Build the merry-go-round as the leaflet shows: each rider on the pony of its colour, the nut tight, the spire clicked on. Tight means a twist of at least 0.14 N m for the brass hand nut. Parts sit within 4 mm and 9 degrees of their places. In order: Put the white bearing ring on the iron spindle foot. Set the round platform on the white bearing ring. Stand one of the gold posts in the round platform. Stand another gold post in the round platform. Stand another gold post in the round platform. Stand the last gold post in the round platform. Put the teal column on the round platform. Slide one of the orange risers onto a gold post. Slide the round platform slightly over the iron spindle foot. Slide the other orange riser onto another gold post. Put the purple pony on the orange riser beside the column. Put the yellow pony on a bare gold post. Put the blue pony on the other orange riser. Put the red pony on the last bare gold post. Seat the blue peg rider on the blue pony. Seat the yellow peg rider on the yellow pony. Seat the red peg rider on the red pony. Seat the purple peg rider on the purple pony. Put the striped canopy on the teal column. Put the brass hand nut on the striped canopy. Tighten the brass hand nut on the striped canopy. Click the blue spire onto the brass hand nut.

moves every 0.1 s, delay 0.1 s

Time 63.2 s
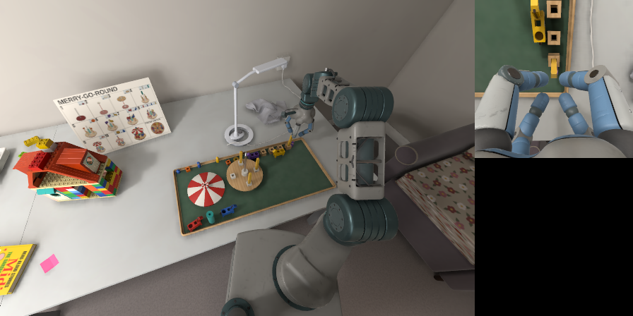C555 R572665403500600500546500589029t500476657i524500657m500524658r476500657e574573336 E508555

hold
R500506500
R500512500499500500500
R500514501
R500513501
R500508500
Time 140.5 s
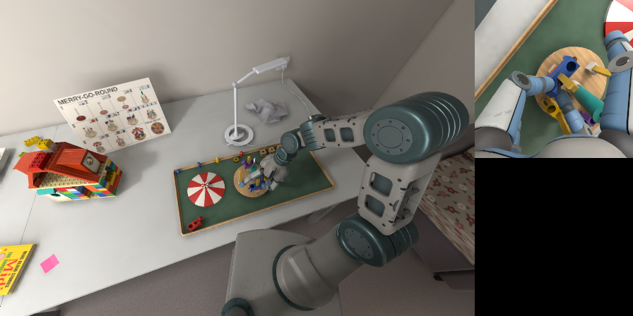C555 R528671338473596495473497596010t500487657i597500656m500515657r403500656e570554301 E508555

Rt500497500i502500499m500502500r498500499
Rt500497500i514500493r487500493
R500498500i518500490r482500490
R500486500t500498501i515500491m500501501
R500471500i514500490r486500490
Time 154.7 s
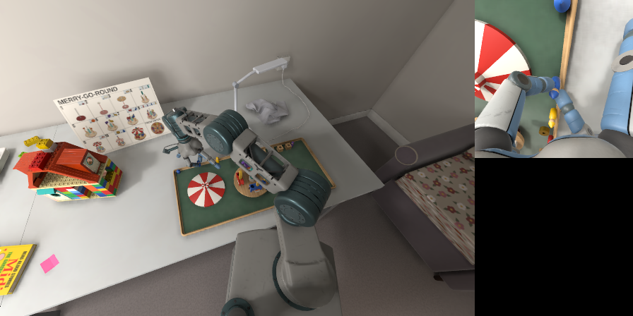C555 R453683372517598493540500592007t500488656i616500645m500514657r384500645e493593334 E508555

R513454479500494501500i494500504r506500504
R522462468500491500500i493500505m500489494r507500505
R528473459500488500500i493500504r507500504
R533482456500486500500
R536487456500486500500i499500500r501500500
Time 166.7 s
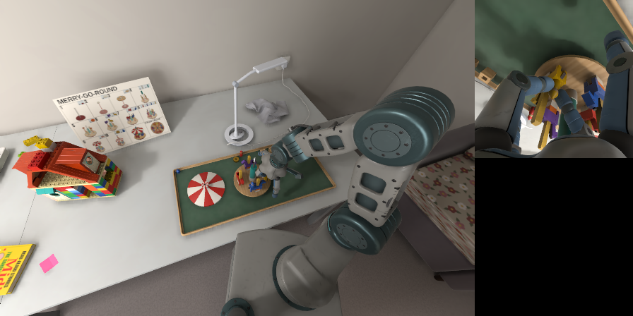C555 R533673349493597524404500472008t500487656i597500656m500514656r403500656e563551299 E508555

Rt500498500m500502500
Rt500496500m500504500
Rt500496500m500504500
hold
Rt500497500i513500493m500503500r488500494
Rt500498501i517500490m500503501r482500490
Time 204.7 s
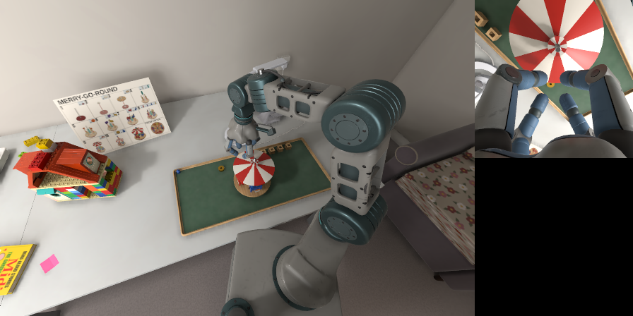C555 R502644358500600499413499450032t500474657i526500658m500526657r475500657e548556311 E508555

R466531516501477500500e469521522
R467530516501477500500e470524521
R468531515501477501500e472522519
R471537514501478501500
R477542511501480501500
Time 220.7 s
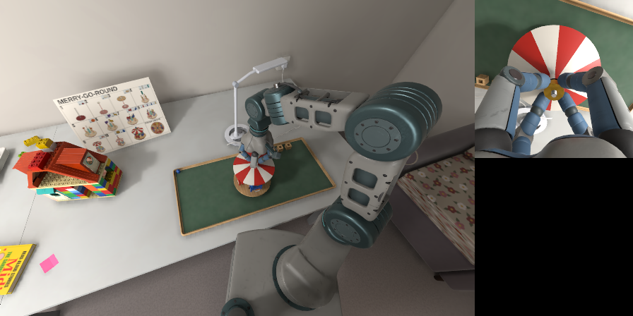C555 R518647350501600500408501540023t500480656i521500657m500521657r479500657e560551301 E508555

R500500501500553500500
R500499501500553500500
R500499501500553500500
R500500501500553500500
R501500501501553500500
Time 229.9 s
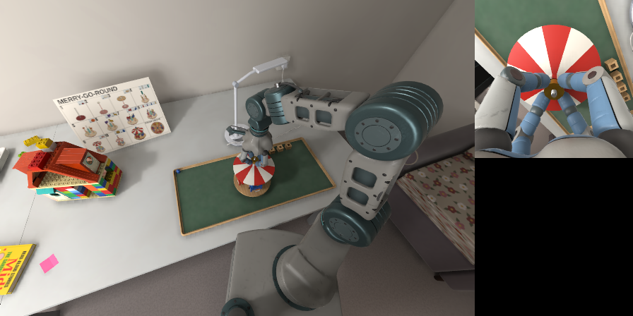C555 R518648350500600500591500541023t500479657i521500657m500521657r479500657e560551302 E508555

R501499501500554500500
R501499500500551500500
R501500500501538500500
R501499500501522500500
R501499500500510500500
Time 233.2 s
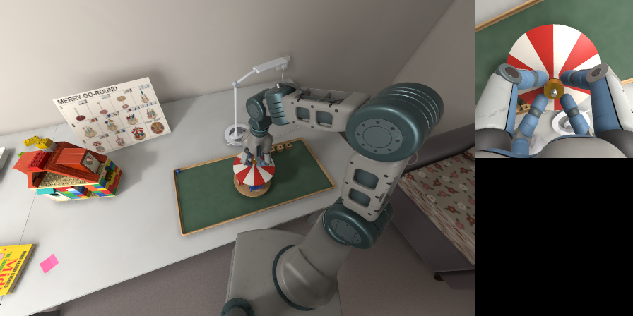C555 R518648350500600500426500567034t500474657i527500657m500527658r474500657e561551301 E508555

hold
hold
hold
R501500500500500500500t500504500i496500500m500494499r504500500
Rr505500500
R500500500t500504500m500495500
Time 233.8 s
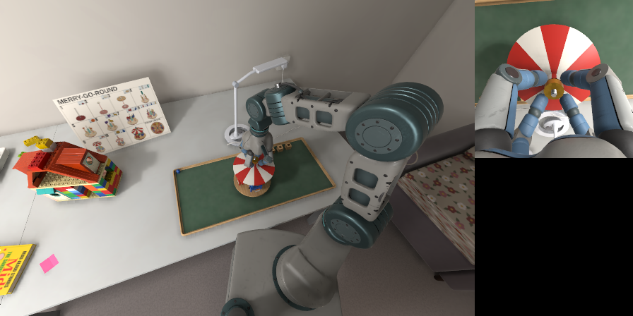C555 R518648350500600500414500552032t500474657i526500657m500526658r474500657e560551301 E508555

Rt500505500i496500500m500501500r505500500
Rt500502499i497500499m500496499r504500499
Rt500508496i487500494m500486493r514500493
Rt500514492i478500488m500475487r523500487
Rt500517491i474500486m500473485r526500485
R500499500500502500500i475500486
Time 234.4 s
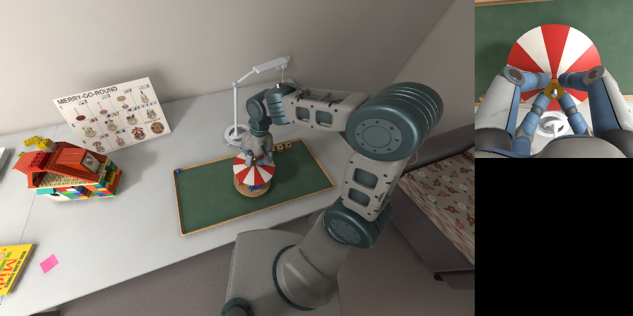C555 R518648350500600500414500552023t500479657i522500657m500521657r480500657e560551301 E508555

R500499500500520500500
R500499500500541500500
R500499500500551500500
R500499500500551500500
R500499500500542500500
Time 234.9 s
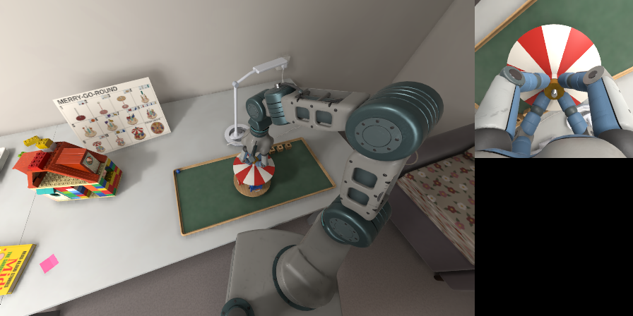C555 R518648350500600500459500591023t500479656i522500657m500521657r480500657e560551301 E508555

R500499500500531500500
R500499500500524500500
R500499501500523500500
R500499501500523500500
R500499500500523501500
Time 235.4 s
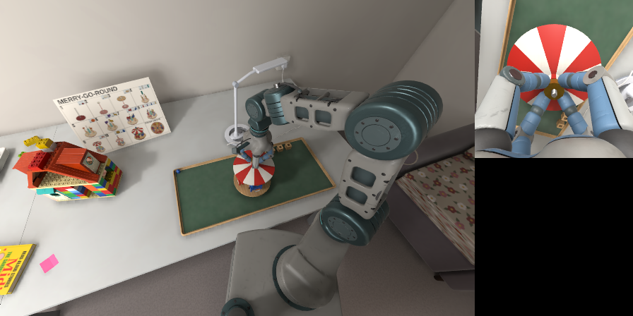C555 R518648350500600500513500599023t500479656i522500657m500521657r480500657e560551301 E508555

R500499500500523501500
R500499501500522500500
R500499501500522500500
R500499501500523500500
R500499501500523500500
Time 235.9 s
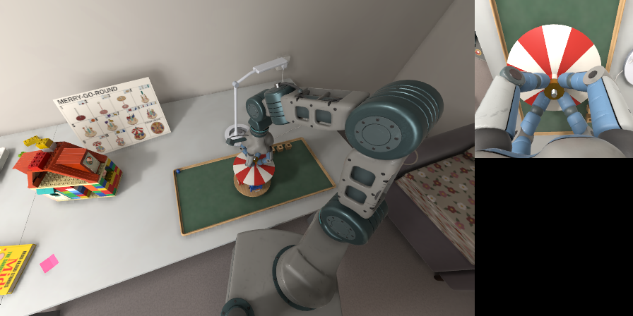C555 R518648350500600500553500585023t500479656i522500657m500521657r480500657e560550301 E508555

R500499501500523500500e502502499
R500499501500523500500
R500499501500523500500
R500499501500523500500
R500499501501523500500
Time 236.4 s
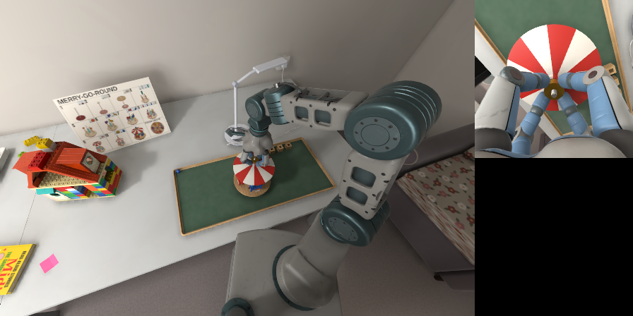C555 R518648350500600500584500554023t500479656i521500656m500521657r479500657e560551302 E508555

R500499501501523500500
R500499501500522500500
R500500500500497500500
hold
hold
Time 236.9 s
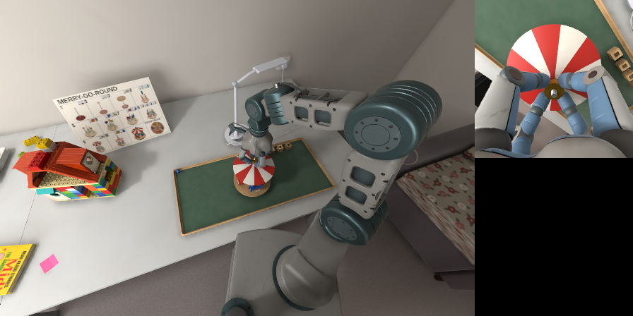C555 R518648350501600500593499536023t500479656i521500656m500521657r480500657e560551301 E508555

hold
hold
R500500500500507500500
R500500500500513500500
R500500500500510500500
hold
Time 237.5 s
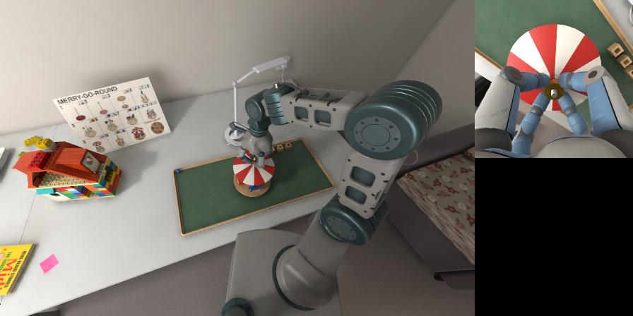C555 R518648350501600500597499525023t500479656i521500656m500521657r480500657e559550301 E508555

hold
Rt500511495i482500491m500481490r520500490
Rt500504498i494500497m500493497r507500497
Rt500499500i501500500m500501500r499500500
Rt500498500i502500500m500502500r498500500
R500498500
R500486500
R497473501
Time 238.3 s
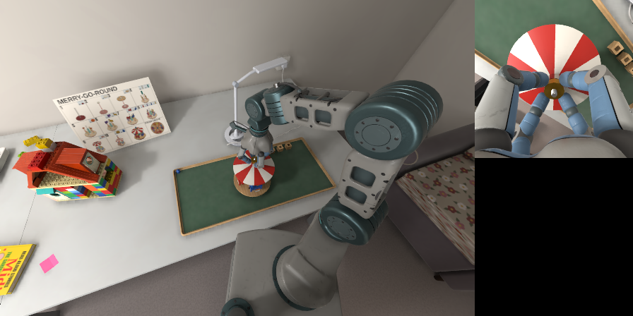C555 R518645350501600500597499524028t500477657i524500657m500524657r477500657e560550300 E508555

R480469503500498500500i499500500r499500500
R462476506500495500500i500500501m500501500
R448494508500493500500t500499500r498500500
R446510508500493500500t500499501i501500501
R458518506500495500500i501500500
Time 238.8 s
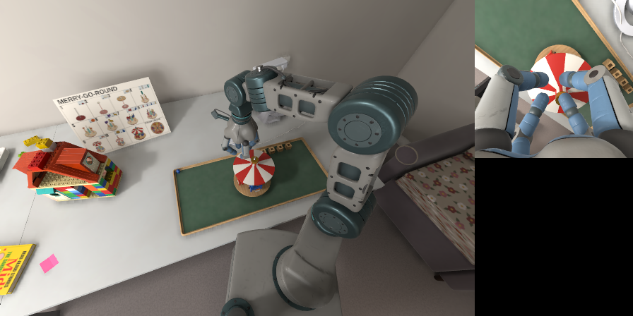C555 R500637353500600500595500531029t500476657i524500657m500524657r476500657e553551304 E508555

R474518504500497500500t500499501
R489511502
hold
hold
hold
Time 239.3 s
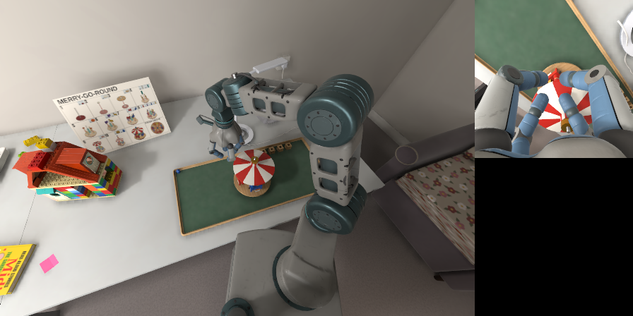C555 R491643354500600500594500535030t500475658i525500657m500524657r475500657e542554310 E508555

Rt500496501i505500502m500504502r495500502
Rt500480505i522500505m500520506r480500505
Rt500456506i567500500m500544506r436500501
Rt500443500i578500491m500559500r412500484
Rt500454495i572500481m500552495r430500483
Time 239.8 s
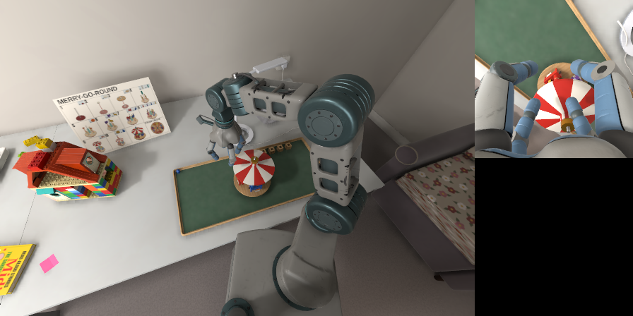C555 R491643354500600500594500535086t500446664i561500664m500550664r441500664e542554310 E508555

Rt500471493i545500478
Rr485500490
Ri512500490r488500491
Rr490500492
R494504501500499500500t500513500m500489499
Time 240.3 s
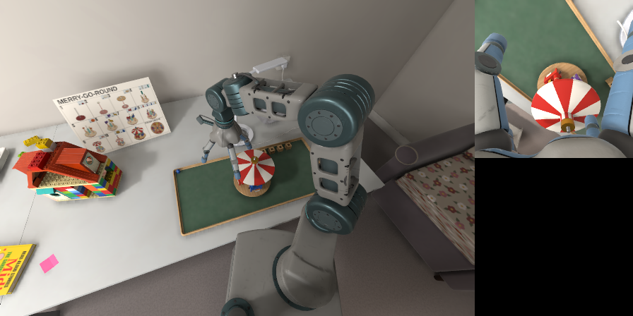C555 R491643354500600500594500535160t500407657i621500640m500592658r381500642e543554310 E508555

R482509502500497500500m500489500r497500497
R469516504500496500500t500512500i501500499m500489500
R458522506500495500500t500511500m500489500
R451526508500494500500t500512500m500489500e458523519
R448527508500493500500t500512500m500489500
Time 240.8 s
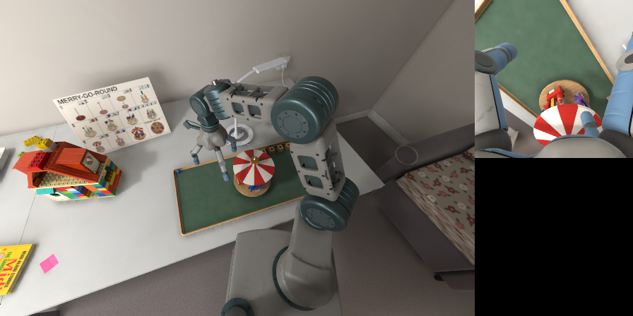C555 R476651357501600499591500541135t500424658i624500638m500578658r376500638e532558316 E508555

R448528507501493501500t500511500m500489500
R447528507501493501500t500512500m500489500
R447528508501493501500t500512500m500489500
R447528508501493501500t500512500m500489500
R449528508501493501500t500512500m500489500
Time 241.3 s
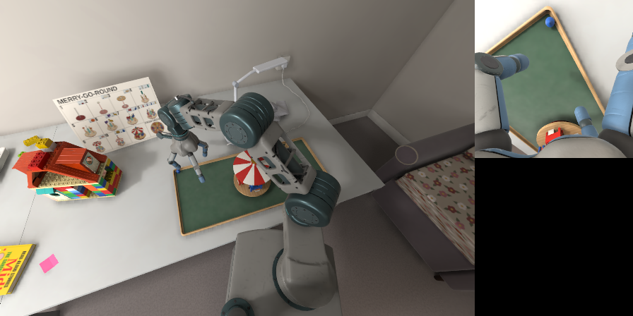C555 R445667361501600499584500554097t500445658i624500638m500561658r376500638e501576326 E508555

R451529507501494501500t500512500m500489500
R462529505501495501500t500512500m500488500
R478528503t500513500m500488500
R492520502t500513500m500487500
R498509501t500513500m500487500
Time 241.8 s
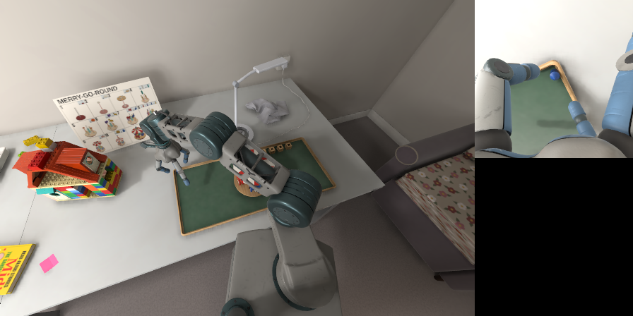C555 R428682363501600500580500560061t500464658i624500638m500544658r376500638e485591328 E508555

Rt500513500m500487500
Rt500513500m500487500
Rt500513499m500486499
Rt500506499m500486499
Rt500505500m500487500
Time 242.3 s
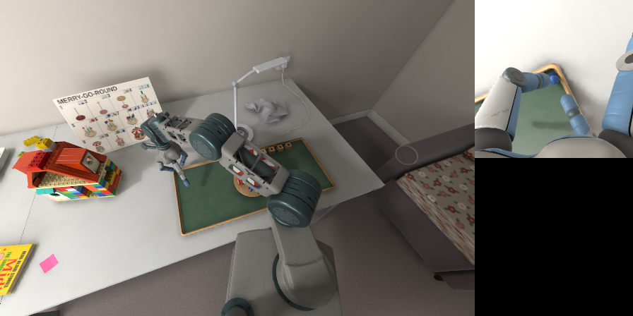C555 R428682364500600500580500560023t500483657i624500638m500524658r376500638e485591328 E508555

Rt500501500m500499499r501500501
Rt500502500m500498500r499500500
Rm500498499r500500501
Ri499500501r502500502
Rt500501500i500500499m500495500r501500500
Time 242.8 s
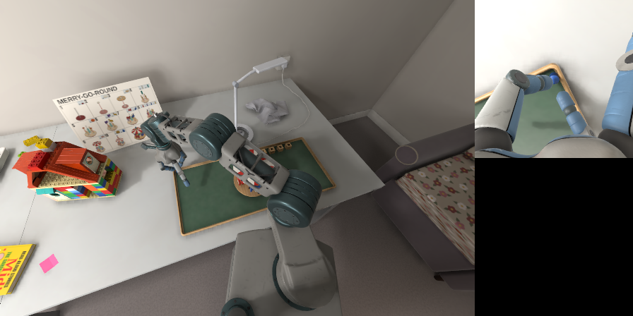C555 R428682364500600500580500560015t500484657i624500638m500519657r376500638e485591328 E508555

Ri499500500m500499500r501500500
Rt500499500i501500499r499500499
R500501500t500501500i499500501m500500499r500500501
R500502500i501500500m500499500r499500500
R500502500t500501500i499500501r501500501
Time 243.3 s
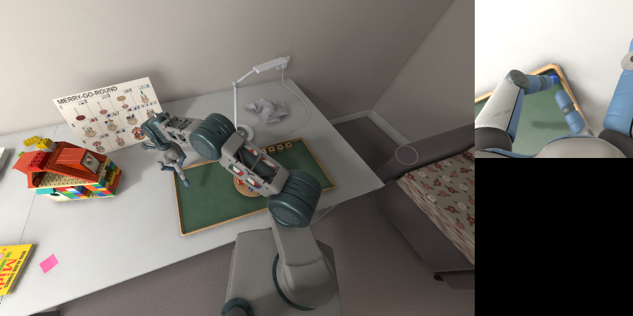C555 R428683364500600500580500560012t500485657i623500639m500516657r377500639e485591328 E508555

R500502500i498500502r502500501
R500502500r501500501
R501503501i498500502r502500502e502505501
R502506501i502500498r498500498
R502509501
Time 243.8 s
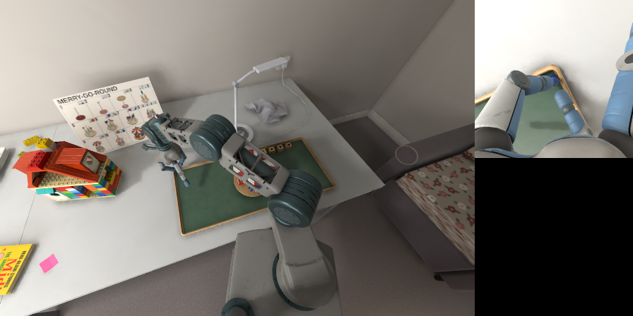C555 R428684364500600500580500560011t500486657i622500640m500515657r378500640e485592328 E508555

R501510500
R500509500500500501500
hold
hold
hold
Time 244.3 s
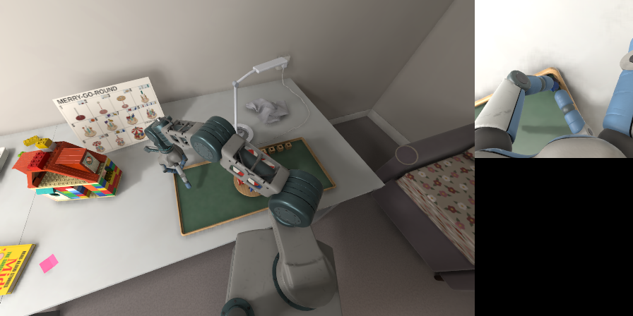C555 R428688364499600500580500560011t500486657i624500638m500515657r376500638e485594329 E508555

Rt500504500m500496500
hold
Rt500505500m500496500
Rt500505500m500496500
Rt500501500m500499500
Rt500502498i498500502m500495497r501500501
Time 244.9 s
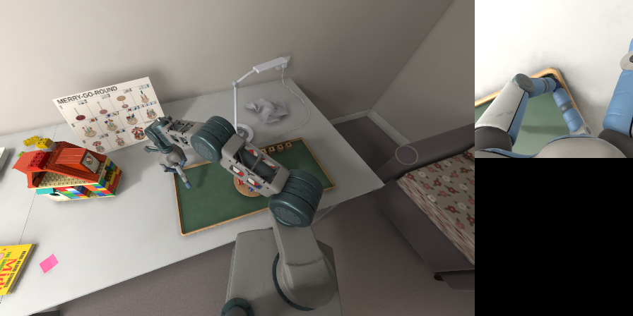C555 R428688364499600500580500560003t500490658i624500638m500512658r376500638e485594329 E508555

Rt500505496i494500505m500491494r504500503
Ri493500506m500491495r507500506
R501496500i493500506
R502484500i493500505r507500505
R506471500i493500505r507500505
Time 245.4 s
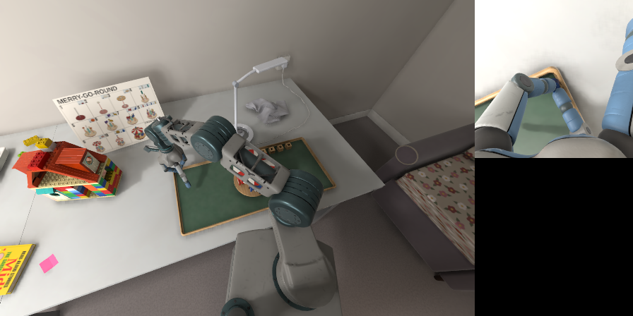C555 R429685364499600500580500560001t500491657i616500645m500511656r383500644e486592329 E508555

R517461498i493500505r507500505
R530458495i493500505r507500505
R543462494i493500505r507500504
R550469493i493500504r507500504
R553473492499500500500i494500503r507500504
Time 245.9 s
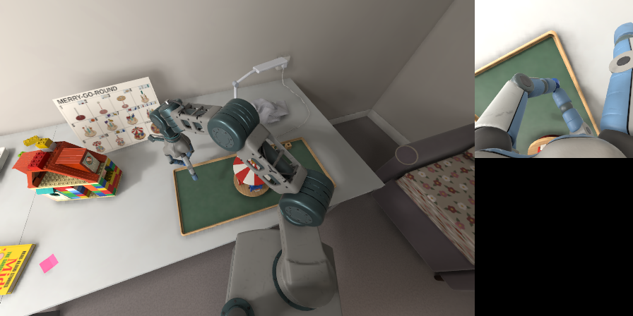C555 R446665362499600501580501560001t500491657i606500652m500511656r393500650e504574325 E508555

R554473491e550473488
R554472492i495500502r504500503
R554473492i495500502r504500503
R552474492r505500503
R553473492
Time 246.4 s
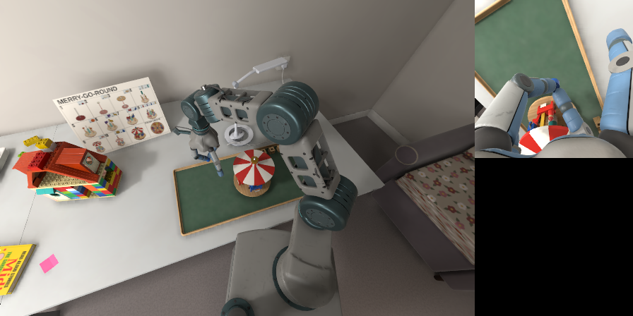C555 R475651357498600501580501560001t500491657i599500655m500511656r400500655e530560316 E508555

R554472492
R554473491
R553473491
R553474492
R552476492
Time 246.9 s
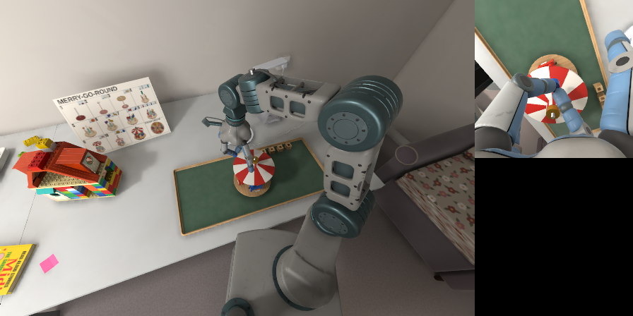C555 R501638353498600501580501560001t500491657i598500655m500511656r402500656e550552306 E508555

R546484493
R529502496
R513515498
R504512500
hold
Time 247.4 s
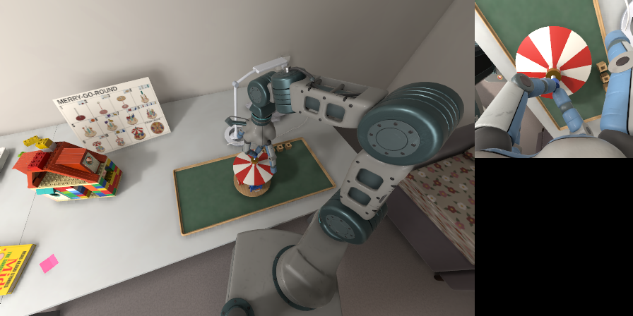C555 R518636351499600500580501560001t500491657i598500655m500511656r402500656e563549298 E508555

hold
hold
hold
R499502499
R498504499
R498505499500499499500
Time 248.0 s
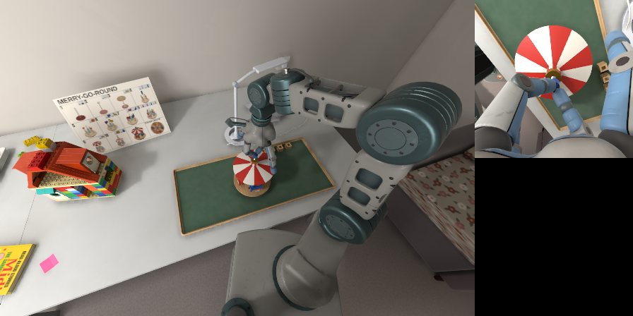C555 R517637350499600500580501560001t500491657i598500655m500511656r402500656e562549298 E508555

R499505500
R500505500
R501505500
R500504500
R500504500
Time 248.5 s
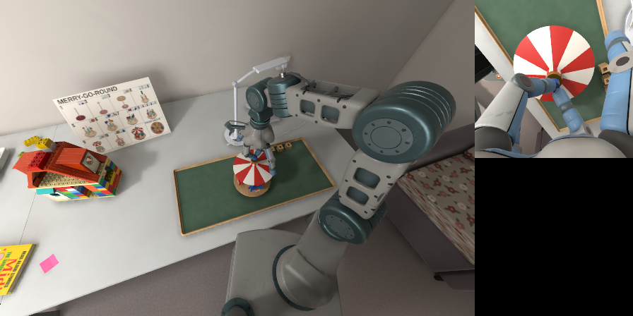C555 R517640350500600500580500560001t500491657i598500655m500511656r402500656e561549299 E508555

hold
R500500500
hold
hold
hold
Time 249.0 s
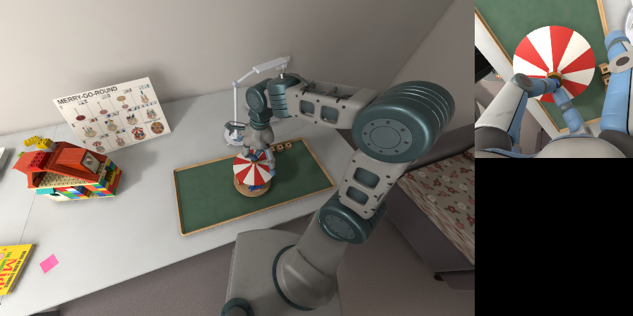C555 R517640350500600500580500560001t500491656i598500655m500511656r402500656e561549299 E508555

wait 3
Rt500510494i504500499m500483490r496500498
Rt500518489i505500498m500472481r495500497
R500502500t500522485i502500499m500466474r497500498
R500504500i499500500r501500500
R500505500i497500501
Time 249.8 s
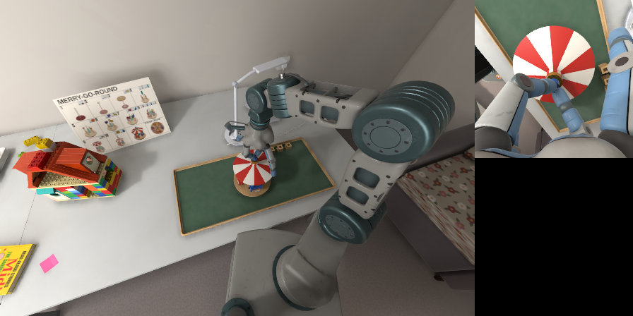C555 R517640351500600500580500560000t500492656i601500654m500510656r399500654e561549299 E508555

R500507500500500500500i497500501r503500502
R500508500i498500501
R500509500
hold
hold
